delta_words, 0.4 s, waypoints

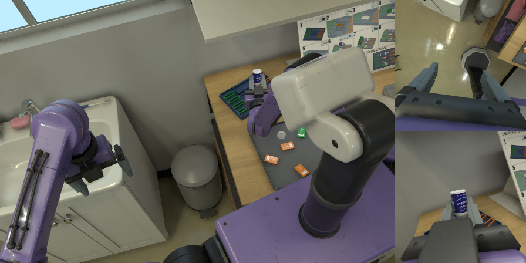R 98 900 834, 6 3 100, 100 0 -6, 31. L -295 623 321, 0 100 0, 92 0 40, 94. Base. Camera 1827, -12 82 56, 99 14 0

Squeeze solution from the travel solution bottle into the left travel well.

R right 0 close 30 L right 0 B500500500
